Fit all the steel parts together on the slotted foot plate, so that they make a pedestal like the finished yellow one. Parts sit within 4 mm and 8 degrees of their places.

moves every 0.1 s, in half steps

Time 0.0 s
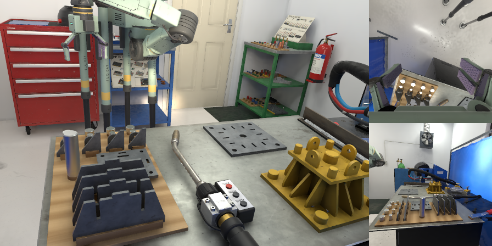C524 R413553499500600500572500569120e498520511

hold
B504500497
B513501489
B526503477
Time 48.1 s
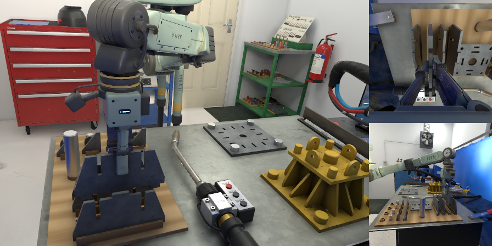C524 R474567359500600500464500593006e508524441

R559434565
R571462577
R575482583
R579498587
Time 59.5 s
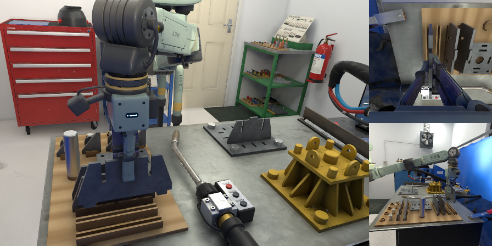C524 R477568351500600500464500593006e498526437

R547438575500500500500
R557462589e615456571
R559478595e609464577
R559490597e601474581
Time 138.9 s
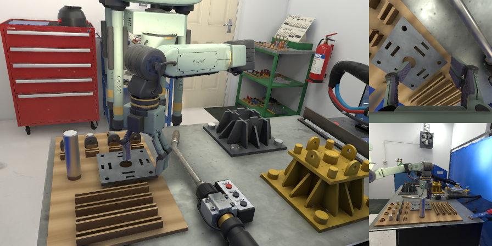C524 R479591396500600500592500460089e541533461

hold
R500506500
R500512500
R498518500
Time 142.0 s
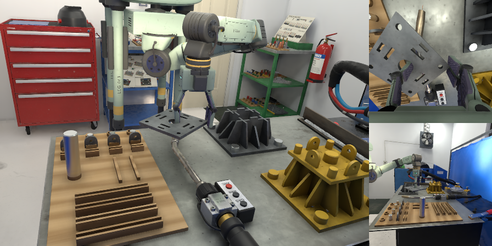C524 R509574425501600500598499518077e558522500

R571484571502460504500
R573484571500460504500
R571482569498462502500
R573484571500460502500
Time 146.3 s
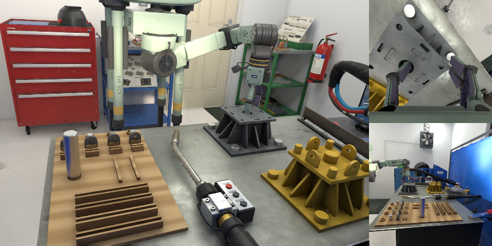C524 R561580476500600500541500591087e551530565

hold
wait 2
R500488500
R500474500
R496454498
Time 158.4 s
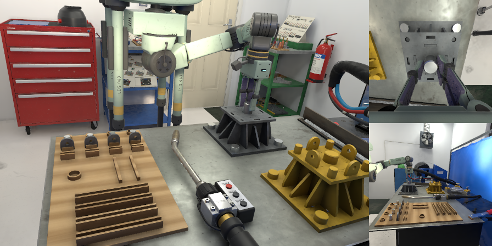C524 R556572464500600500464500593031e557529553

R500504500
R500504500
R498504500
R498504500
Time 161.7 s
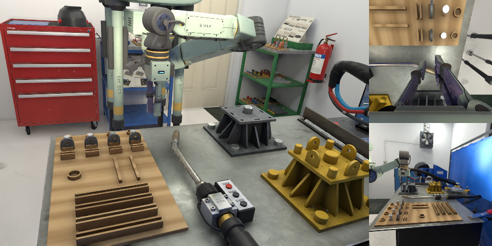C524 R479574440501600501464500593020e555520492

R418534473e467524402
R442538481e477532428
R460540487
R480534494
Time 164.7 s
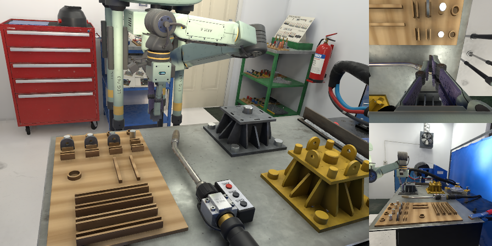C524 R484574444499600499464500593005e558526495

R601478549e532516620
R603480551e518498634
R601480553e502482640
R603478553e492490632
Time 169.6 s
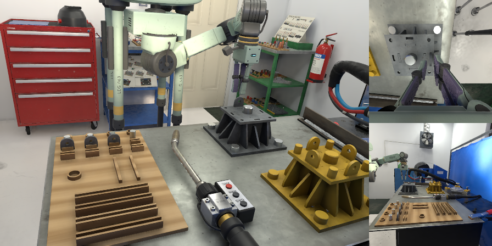C524 R550561477500600500465500594018e549525564

R419466461e501450460
R399492451e507456448
R395506449e525484432
R395518451e533500422
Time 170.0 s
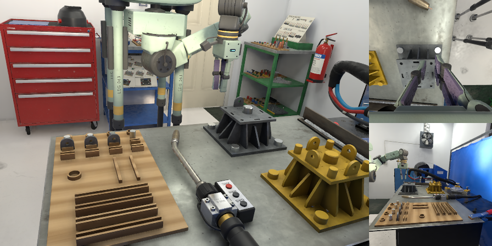C524 R529560467501600501465499594020e551517554

R393522449e539508405
R393522449e527494402
R393522449e521492392
R393522449e516496382
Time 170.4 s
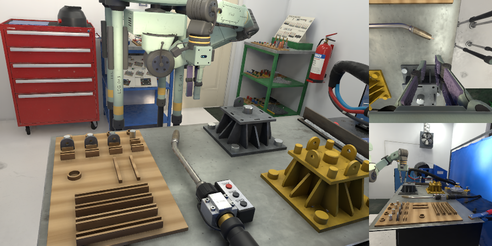C524 R508564457501600501465499594020e557516533

R393520449498498502500e512510368
R393522449e504518358
R393522449e492518356
R395522449e480522354
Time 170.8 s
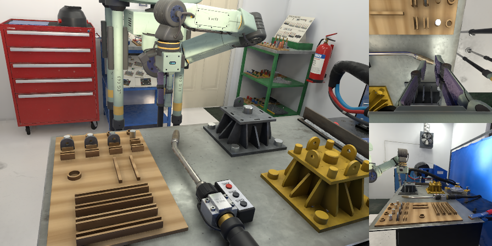C524 R486568446501600501464499593020e557517504

R395522449e466514362
R393524449e454522363
R395528451498500502500e442516377
R405532455
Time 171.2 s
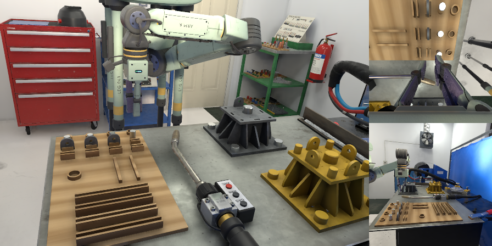C524 R465574436501600501464499593020e547521476

R417534459
R438538469
R456542479
R478536488
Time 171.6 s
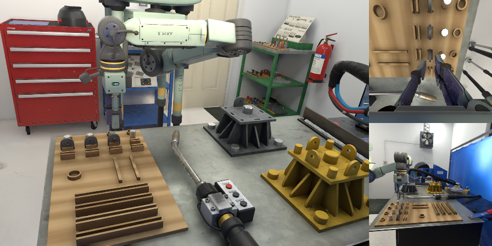C524 R453580431501600501464500593020e537521463

R492528496
R500514500
R502506500
hold
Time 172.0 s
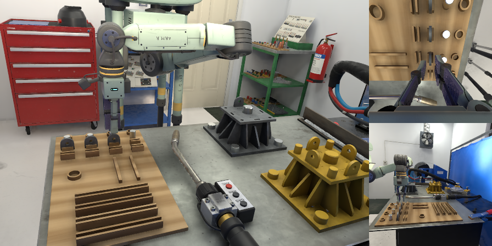C524 R452584430500600500464500593020e537522461

hold
hold
R500506500
R500516500
R500528500
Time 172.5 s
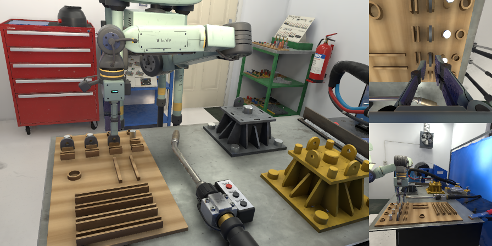C524 R453586430500600500464500593020e537523461

R500534500
R500528500
R500520500500500500480
R500512500
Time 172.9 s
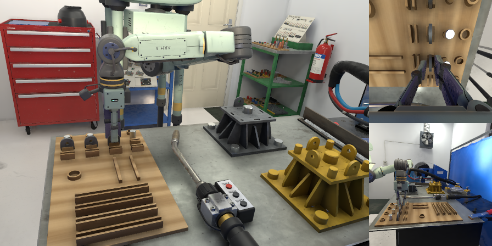C524 R452592430500600500464500593015e537525460

R500508500
hold
hold
hold
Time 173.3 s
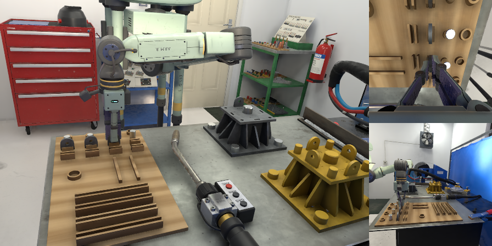C524 R452592430500600500464500593005e537525460

R500490500
R502478500
R502458500
R506442500
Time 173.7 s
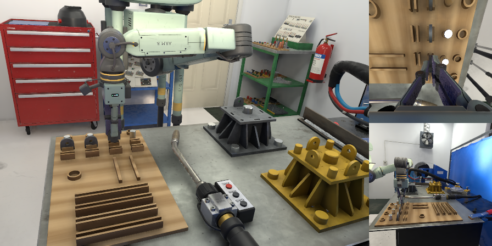C524 R453586430500600500464500593005e538524461

R532436506
R564440511
R590452517
R600466519
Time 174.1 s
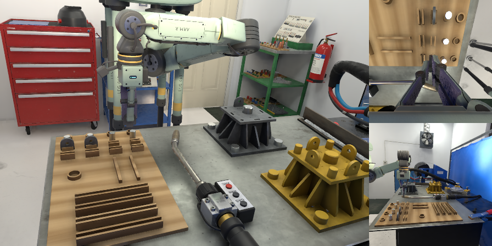C524 R467575433499600500464500593005e545521472

R606476521
R606482519
R608484521
R606484521
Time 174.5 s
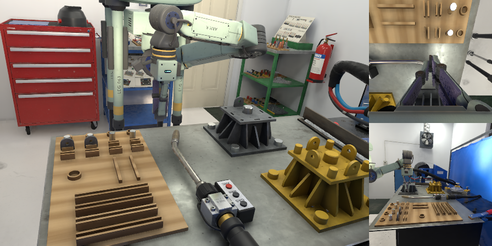C524 R489571437499600500464500593005e557526491

R608484521e531510594
R606484519e519494596
R606484519e513492594
R608482521500500498500e505486594
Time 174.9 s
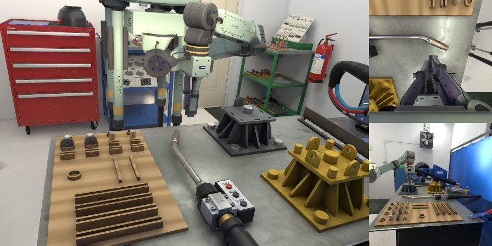C524 R508568441499600500464500593005e562527511

R606482519e501488582
R606484521e499496572
R606484519e493486568
R608484519e491486562
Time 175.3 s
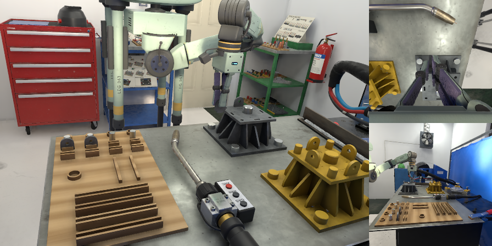C524 R533564445499600500464500593005e561525527

R606486521e495500548
R606490521e496508538
R596498517e490490534
R586506515e488484528
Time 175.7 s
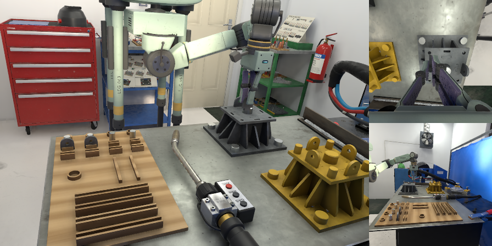C524 R553563449499600500464500593005e560525536

R564516511
R546526507
R524528504
R506522500
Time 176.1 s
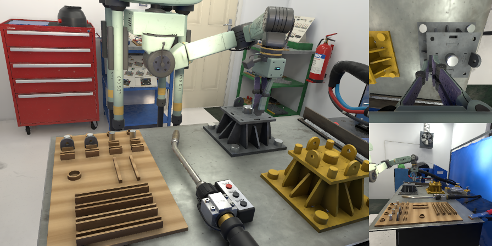C524 R562567451500600500464500593005e560526539

R498512500
hold
hold
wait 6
R500504498
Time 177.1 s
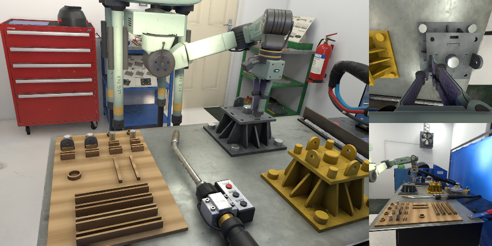C524 R561568451500600500464500593005e560527539

R500508498502500500500
R500510498
R500508500
R500508500
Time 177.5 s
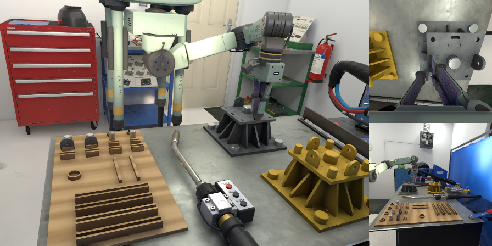C524 R561570451500600501464499593005e560527538

R500508500
R500508500
R500506500
R502506500
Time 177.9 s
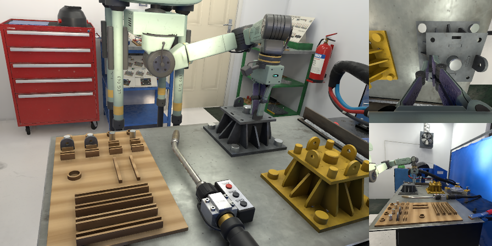C524 R561572451500600501464499593005e561528539

hold
R500502500
hold
hold
R500502500500500500511
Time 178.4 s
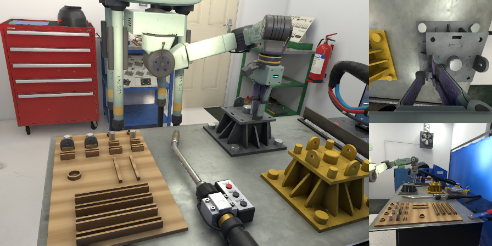C524 R561572451500600501464499593005e561528539

hold
hold
hold
hold
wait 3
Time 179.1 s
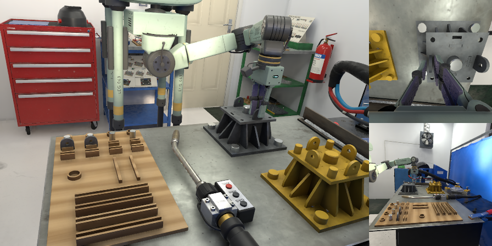C524 R561572451500600501464499593017e561529539

R500490500
R500474500
R498452500
R488438498500500500503
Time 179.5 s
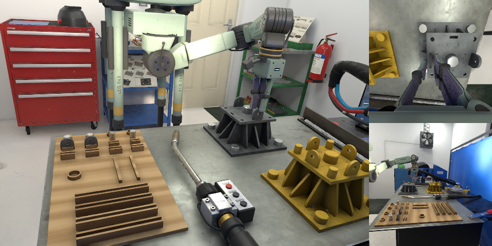C524 R561566451500600501464499593017e560526538

R456446491
R420464483
R396486477
R392502477
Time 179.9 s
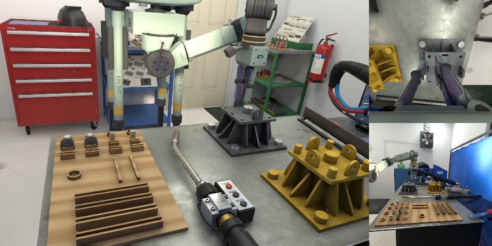C524 R544559447500600501464499593020e558520534

R392512477
R392516477e493474458
R390518477e495478450
R390518477e505504434
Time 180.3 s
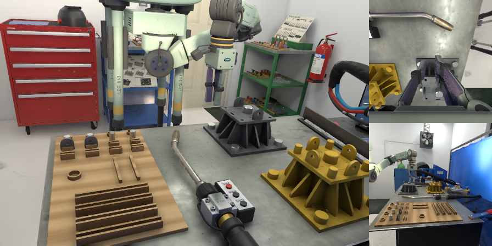C524 R522562442501600501464499593020e557515525

R394516477e505510426
R392518477e501512416
R390516477e497512408
R390518477e487508404
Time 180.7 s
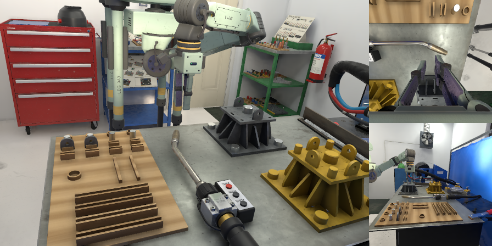C524 R499566437501600501464499593020e557517508

R392516475e483512398
R392516477e473506398
R390516477498500502500e465512392
R390518477e455514393
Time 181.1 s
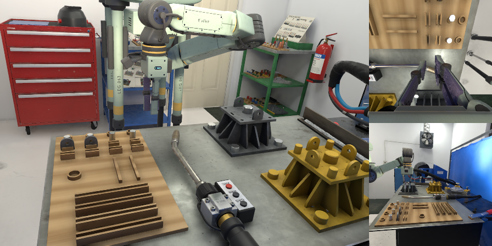C524 R477569433501600501464500593020e552518486

R392516477e447506401
R392518477e439510401
R390518477e433520399
R396524477e429516411
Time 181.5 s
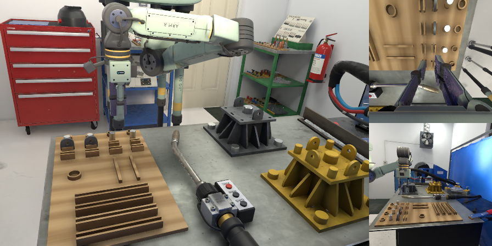C524 R455573428501600501464500593020e539521464

R406528479
R416532483
R438536487
R460538491
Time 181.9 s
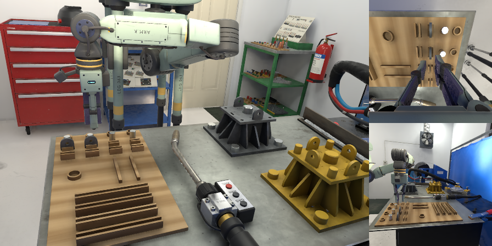C524 R439580425501600501464500593020e526521452

R482532494
R494524498
R500512498
hold
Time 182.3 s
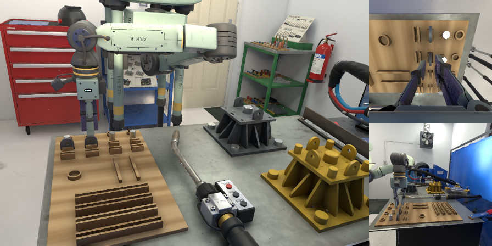C524 R437584424500600500464500593020e524523450

hold
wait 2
R500508500
R500516500
R500528500
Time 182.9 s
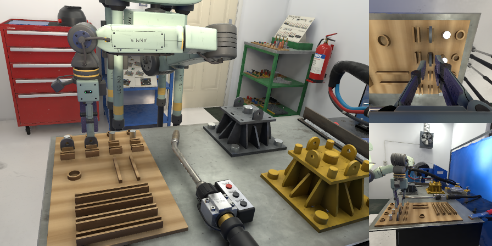C524 R438586424500600500464500593020e524524450

R500532500
R500528500
R500522500500500500480
R500512500
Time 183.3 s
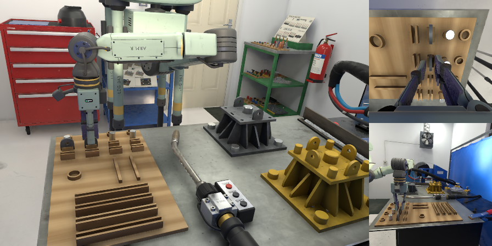C524 R438591424500600500464500593020e524526449

R500506500
hold
hold
hold
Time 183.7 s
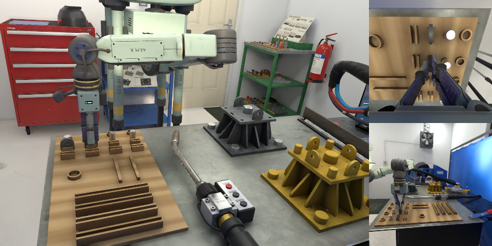C524 R438592424500600500464500593006e524527449

R500490500
R502476500
R504456502
R510440504500498500500
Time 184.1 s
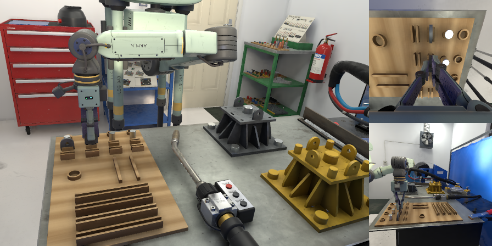C524 R438588424500600500464500593005e525525450

R538438514500490500500
R572446523500478500500
R594460531500470500500
R604470535502464500500
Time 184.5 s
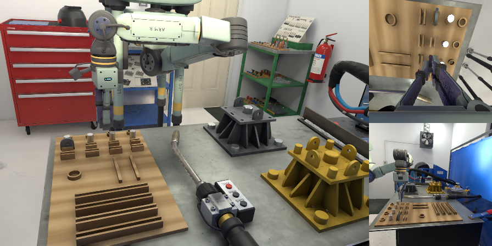C524 R451576429500600499452501588005e535520461

R604480535502462498500
R606484537502462498500
R606486537502462498500
R608486537502462500500
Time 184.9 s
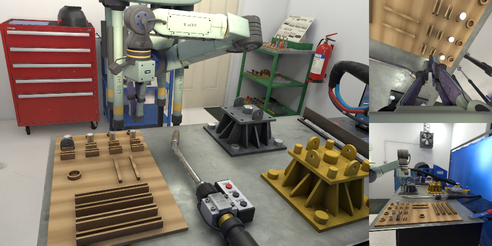C524 R472572436500600500430500572005e550519482

R606486535502462500500
R606486535502462500500e543518609
R606486537502462498500e535520608
R606488535500462498500
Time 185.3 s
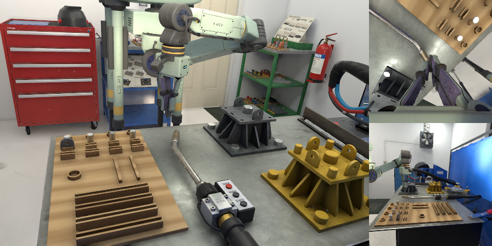C524 R494569444499600500414499550005e559523505

R606486535500462498500
R608486537502462498500
R604486535502464500500
R604486535500464500500
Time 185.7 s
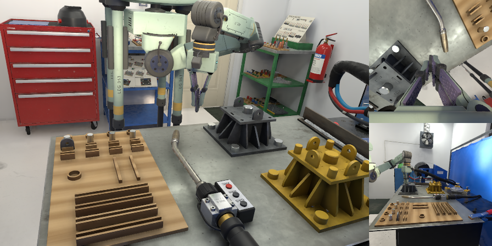C524 R516567451499600500403499526005e562526526

R608486535500462498500e479480598
R608486537502462498500e473470590
R606484537502462498500
R608486537500462498500
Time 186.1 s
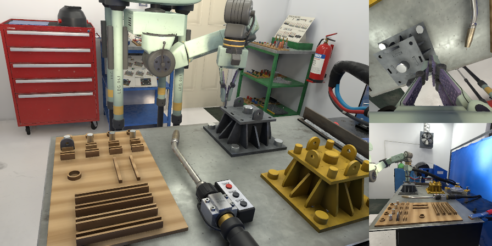C524 R538564459499600500400499499005e558524544

R606490535500462498500
R604492533500462498500
R598498533500466498500
R586506529500472498500
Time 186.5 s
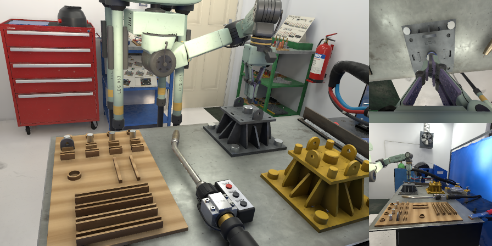C524 R559562466499600500404500473005e555525553

R566518521500482498500
R544528513500490500500
R522528506
R508522502
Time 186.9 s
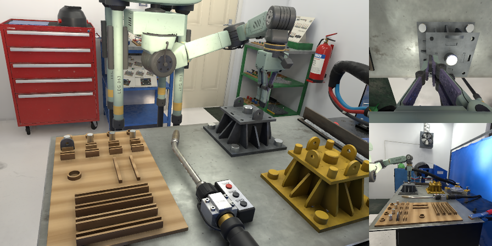C524 R569566469499600500407499464005e555528556

R502512500
hold
hold
R498500500
hold
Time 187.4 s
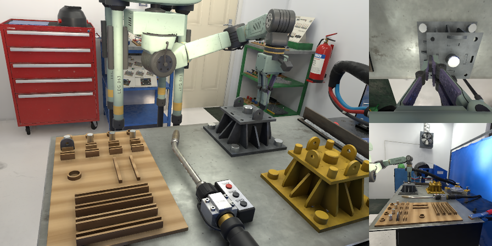C524 R570568470500600500407500464005e555529556

hold
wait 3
R500504500498500498500
R500508502494500496500
R500510502
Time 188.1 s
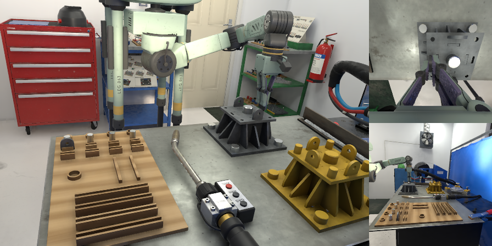C524 R570570470501600498407500464005e555530557

R500508500
R500508500
R500508500
R500508500
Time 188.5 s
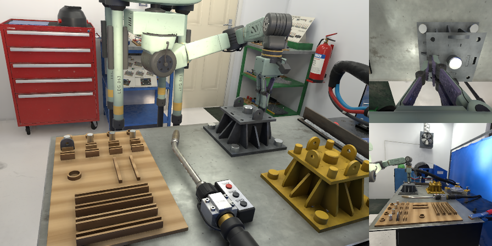C524 R570571470501600497407500464005e555531558

R500508500
R500506500
R500504500
R500504500
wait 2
R500506500500500500511
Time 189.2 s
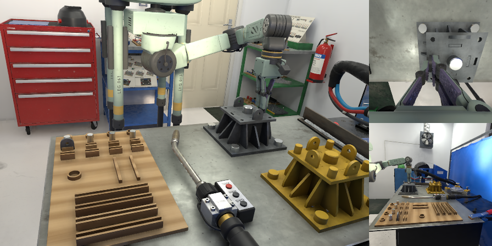C524 R570572470501600497407500464005e555531558

hold
hold
hold
R500498500
